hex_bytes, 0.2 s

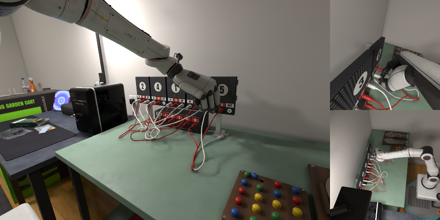R 163 188 607, 28 92 27, 80 -6 -60, 0, tips 29 57 176, 30 78 177, 8 62 105, -14 57 94, -30 55 84. Base. Camera 1097, -2 28 96, 100 6 0

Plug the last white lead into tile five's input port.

7F880A808800800800FFF800800800800800800800800800800800800800800800800800800
